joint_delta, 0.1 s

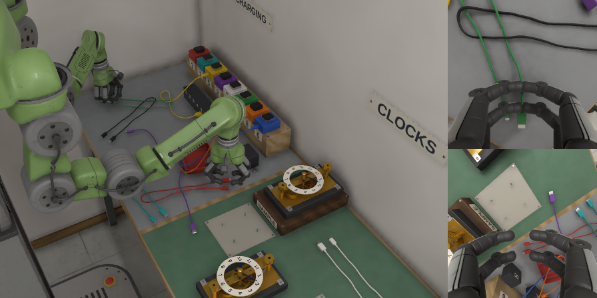R joints 0 -14 74 51 123 144 -23, 502 -196 946, 0 1 -100, -82 57 1, 21, tips 18 -18 131, 18 18 131, -18 18 130, -18 -18 130. L joints 49 0 33 69 141 130 120, 384 493 827, 8 -12 -99, -83 -56 0, 0, tips 18 4 130, 18 -5 131, -18 -7 129, -18 7 129. Torso joints 753. Base. Camera 16 -1043 1966, 36 64 -68, 87 -49 -1

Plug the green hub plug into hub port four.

Rt500500500i500500500m500500500r500500500 L433458585505413593348500t501478480i500534468m500530473r500469473 B500500500
